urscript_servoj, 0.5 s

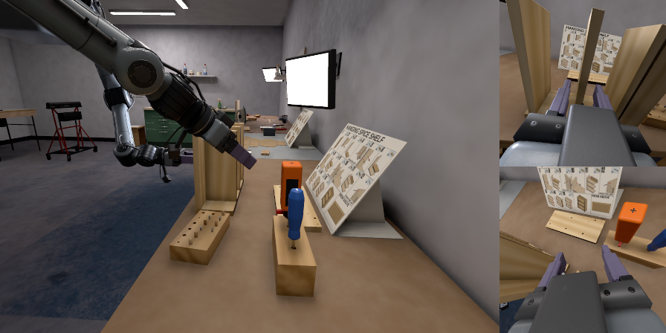R joints 53 66 -91 97 -5 -10 85, 564 -309 1087, 68 35 -64, 35 -93 -14, 70. L joints 12 13 -84 62 66 3 41, 457 31 997, 97 -24 0, -24 -97 -1, 45. Torso joints 686. Base. Camera 487 -873 1227, 16 95 -28, 99 -17 2
servoj([0.9215, 1.1518, -1.5888, 1.6975, -0.0861, -0.1826, 1.4836]) # right
rq_move(66) # right
servoj([0.2023, 0.2209, -1.4579, 1.0834, 1.1561, 0.0575, 0.7075]) # left
rq_move(134) # left
set_torso([0.686])
set_base([0.000, 0.000, 0.0000])

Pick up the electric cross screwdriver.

servoj([1.0128, 1.0487, -1.5164, 1.6112, -0.4019, -0.4653, 1.7935]) # right
servoj([0.2029, 0.2231, -1.4584, 1.0879, 1.1556, 0.0557, 0.7058]) # left
set_base([0.000, 0.000, -0.0001])
